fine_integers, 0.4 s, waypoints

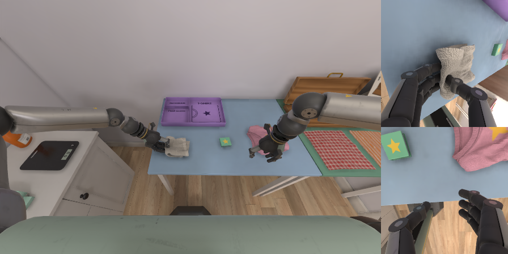R 394 -329 889, 0 1 -100, -2 -100 -1, 56, tips 0 -37 145, 23 36 146, 0 37 146, -23 37 146. L 485 133 815, 0 -59 -81, -1 -81 59, 1, tips 0 9 141, 23 -15 147, 0 -10 148, -23 -14 146. Base. Head 0 52. Camera 130 -1 1443, 62 0 -79, 0 -100 0
39389,-32861,88900,-31364,237,-64,5646,0,-3748,14530,2303,3639,14619,0,3667,14632,-2303,3656,14634,48520,13294,81476,25161,-142,13,120,0,894,14075,2303,-1474,14652,0,-995,14825,-2303,-1421,14629,0,0,0,-15,9013

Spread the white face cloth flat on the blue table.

39386,-32861,88897,-31358,236,-63,5581,0,-3741,14538,2303,3605,14616,0,3668,14627,-2303,3621,14630,48511,13415,81660,25157,-139,15,3560,0,3146,14603,2303,-2344,14653,0,-2818,14459,-2303,-2295,14629,-3,4,1,-23,9012
